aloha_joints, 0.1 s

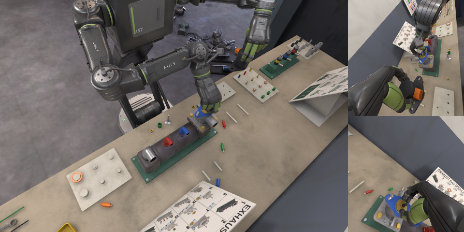R joints 84 16 -81 98 49 -91 78, 520 11 214, 0 0 -100, 100 0 0, 23, tips 15 28 124, 24 66 125, 6 66 125, -10 40 65, -22 39 59. L joints 79 59 -49 109 91 -84 4, 462 226 334, 0 1 -100, -71 70 0, 45, tips 16 -15 124, 24 -75 125, 7 -75 125, -10 -43 56, -22 -42 51. Torso joints 442. Base. Camera 769 -378 821, -40 35 -85, 58 81 6
[1.370, 1.028, -0.857, 1.904, 1.597, -1.473, 0.067, 0.46, 0.016, -0.015, 0.124, 0.024, -0.075, 0.125, 0.007, -0.075, 0.125, -0.010, -0.043, 0.056, -0.022, -0.042, 0.051, 1.464, 0.285, -1.407, 1.714, 0.852, -1.594, 1.355, 0.24, 0.015, 0.028, 0.124, 0.024, 0.066, 0.125, 0.006, 0.066, 0.125, -0.010, 0.040, 0.065, -0.022, 0.039, 0.059, 0.442, 0.000, 0.000, 0.000]

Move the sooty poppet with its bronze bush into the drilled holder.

[1.373, 1.027, -0.856, 1.903, 1.598, -1.476, 0.068, 0.31, 0.018, -0.043, 0.118, 0.023, -0.062, 0.122, 0.006, -0.062, 0.121, -0.010, -0.043, 0.056, -0.021, -0.042, 0.051, 1.464, 0.285, -1.407, 1.715, 0.852, -1.594, 1.356, 0.21, 0.015, 0.030, 0.124, 0.024, 0.064, 0.125, 0.006, 0.062, 0.125, -0.010, 0.040, 0.066, -0.021, 0.039, 0.060, 0.442, 0.000, 0.000, 0.000]
